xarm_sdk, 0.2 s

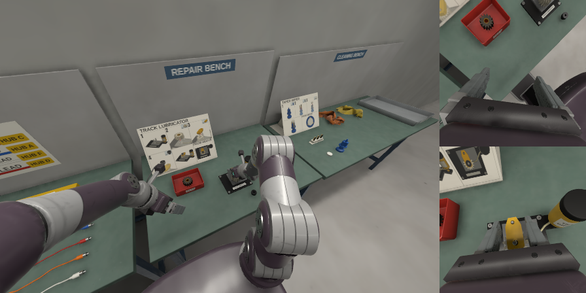R 479 -325 70, 69 1 -72, 2 -100 1, 51. L 327 26 225, 19 -34 -92, -80 -59 6, 94. Base. Camera 18 -34 735, 68 -30 -67, -40 -92 0
right.set_servo_cartesian([479.3, -325.0, 69.9, 179.3, -43.8, 1.6])
right.set_gripper_position(462)
left.set_servo_cartesian([326.8, 25.6, 224.7, 176.4, -22.9, -52.1])
left.set_gripper_position(850)
base.move(0.0, 0.0, 0.0)

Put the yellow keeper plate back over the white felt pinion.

right.set_servo_cartesian([479.4, -325.0, 69.9, 179.2, -43.8, 1.7])
right.set_gripper_position(505)
left.set_servo_cartesian([326.9, 25.7, 224.7, 176.5, -23.0, -52.1])
